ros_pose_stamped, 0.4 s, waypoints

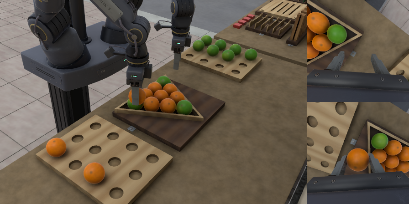R 426 -170 131, 0 0 -100, -51 86 0, 55. L 374 146 107, 0 -1 -100, -46 89 -1, 70. Base. Camera 952 -806 701, -48 66 -58, 79 61 3
right_pose: {position: {x: 0.4261, y: -0.1699, z: 0.1307}, orientation: {x: -0.262, y: 0.965, z: -0.001, w: 0.001}}
right_gripper: {position: 0.0555}
left_pose: {position: {x: 0.3737, y: 0.1462, z: 0.1072}, orientation: {x: 0.235, y: -0.972, z: 0.004, w: 0.002}}
left_gripper: {position: 0.0696}
base: {forward: 0.0000, left: 0.0000, turn_left: 0.000}

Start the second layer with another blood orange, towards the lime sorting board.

right_pose: {position: {x: 0.4340, y: -0.0198, z: 0.1412}, orientation: {x: -0.262, y: 0.965, z: 0.001, w: 0.002}}
right_gripper: {position: 0.0528}
left_pose: {position: {x: 0.3756, y: 0.2948, z: 0.1063}, orientation: {x: 0.122, y: -0.993, z: 0.000, w: -0.001}}
base: {forward: -0.0001, left: 0.0000, turn_left: 0.000}
